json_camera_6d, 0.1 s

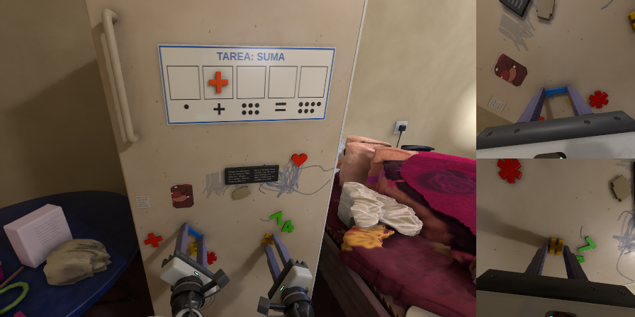R 107 268 664, -15 -37 92, 40 -87 -28, 40. L -131 218 617, -14 -37 92, 66 66 37, 55. Base. Head -2 22. Camera 1200, 0 -93 -37
{"right": {"position": [0.107, 0.268, 0.664], "rotation": [-0.903, -0.329, -0.276, 0.403, -0.871, -0.282], "gripper": 0.040}, "left": {"position": [-0.131, 0.218, 0.617], "rotation": [0.741, -0.655, -0.147, 0.656, 0.660, 0.366], "gripper": 0.055}, "base": [0.000, 0.000, 0.000], "head": [-0.026, 0.383]}

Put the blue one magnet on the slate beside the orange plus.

{"right": {"position": [0.107, 0.268, 0.664], "rotation": [-0.903, -0.329, -0.275, 0.403, -0.871, -0.282], "gripper": 0.040}, "left": {"position": [-0.129, 0.222, 0.609], "rotation": [0.741, -0.655, -0.147, 0.656, 0.660, 0.366], "gripper": 0.052}, "base": [0.000, 0.000, 0.000], "head": [-0.027, 0.383]}
